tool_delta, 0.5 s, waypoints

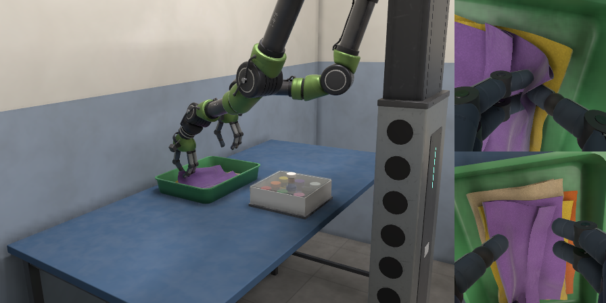R -9 412 1664, 1 100 0, 78 0 -62, 40, tips 0 -29 146, 12 28 147, -12 28 147. L -169 486 1542, -3 100 2, -83 -3 55, 0, tips 0 6 143, 12 -6 145, -12 -6 145. Base. Camera 555, -1 26 97, 100 3 0

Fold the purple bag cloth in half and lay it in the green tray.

R500500500500500500501i500500499m500500500 L500501491500500500500t500483490i500515493m500514493 B500500500
